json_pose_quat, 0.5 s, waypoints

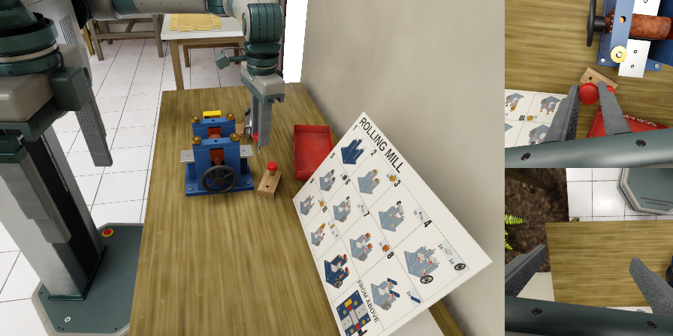R 369 -477 1139, 0 0 -100, 0 100 0, 128. L 599 -116 991, -1 0 -100, -40 92 1, 28. Base. Camera 593 -789 1424, -1 79 -62, 100 2 0
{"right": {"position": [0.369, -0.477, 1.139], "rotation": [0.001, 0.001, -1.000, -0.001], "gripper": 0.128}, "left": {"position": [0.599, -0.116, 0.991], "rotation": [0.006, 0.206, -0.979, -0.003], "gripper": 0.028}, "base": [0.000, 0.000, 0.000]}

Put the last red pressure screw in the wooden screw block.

{"right": {"position": [0.368, -0.477, 1.139]}, "left": {"position": [0.622, -0.104, 0.879], "rotation": [-0.001, 0.227, -0.974, 0.000], "gripper": 0.019}}
